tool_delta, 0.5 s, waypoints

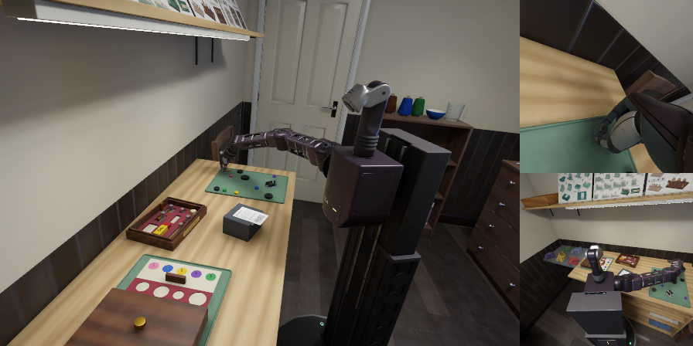R -142 643 1461, 0 100 0, -56 0 83, 2, tips 13 28 104, 13 50 105, 5 37 61, -8 34 54, -18 33 49. Base. Camera 669, 3 41 91, 100 -8 0

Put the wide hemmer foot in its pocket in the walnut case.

R525481450500500499498t501509497i502490497m500500496r500500497l501500496 B500500500
